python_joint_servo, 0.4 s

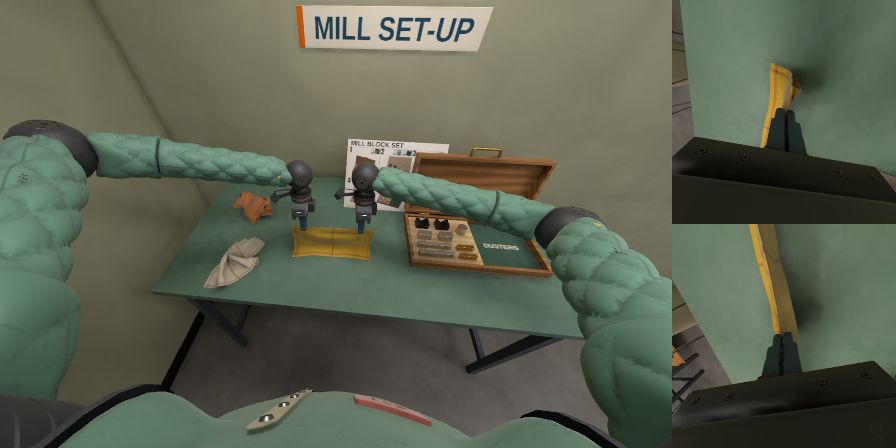R joints 66 34 -81 106 78 -94 -19, 679 -55 978, -16 0 -99, 99 0 -16, 2. L joints 90 41 -111 109 -90 73 -24, 684 151 978, -15 0 -99, 99 0 -15, 2. Torso joints 832. Base. Head 3 47. Camera 146 5 1590, 67 4 -74, 5 -100 0
right.servo_j([1.154, 0.596, -1.417, 1.857, 1.358, -1.632, -0.337])
right.gripper.move(0.002)
left.servo_j([1.564, 0.719, -1.936, 1.897, -1.564, 1.280, -0.415])
left.gripper.move(0.002)
torso.move(0.832)
base.move(0.000, 0.000, 0.000)
head.move(0.054, 0.821)

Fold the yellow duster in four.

right.servo_j([1.145, 0.551, -1.417, 1.720, 1.430, -1.659, -0.423])
right.gripper.move(0.000)
left.servo_j([1.525, 0.668, -1.927, 1.755, -1.452, 1.321, -0.529])
left.gripper.move(0.000)
head.move(0.057, 0.818)
